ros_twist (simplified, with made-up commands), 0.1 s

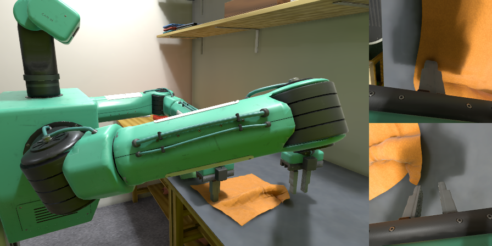R 698 -247 58, 0 -1 -100, 96 -26 0, 28. L 489 -103 13, 0 0 -100, 100 -6 0, 0. Base. Camera 60 -707 443, 46 85 -25, 88 -47 0

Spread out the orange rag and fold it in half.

right_twist: {linear: {x: -0.058, y: 0.042, z: -0.025}, angular: {x: 0.00, y: 0.00, z: -0.64}}
right_gripper: {position: 0.036}
left_twist: {linear: {x: 0.000, y: 0.000, z: 0.000}, angular: {x: 0.00, y: 0.00, z: 0.00}}
left_gripper: {position: 0.000}
cmd_vel: {linear: {x: 0.000, y: 0.000}, angular: {z: 0.00}}
